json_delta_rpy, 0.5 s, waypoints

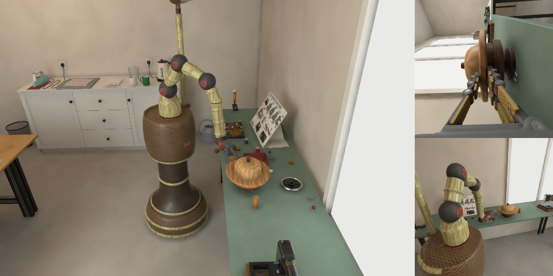R 687 -22 96, 89 -45 2, 2 -1 -100, 18. Base. Camera 1629 -1225 1083, -62 62 -48, 72 70 -3

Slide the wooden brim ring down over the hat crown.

{"arm": {"position": {"x": -0.1, "y": 0.1, "z": -19.3}, "rotation": {"roll": -0.3, "pitch": -0.5, "yaw": 0.1}, "grip": 0.05}}
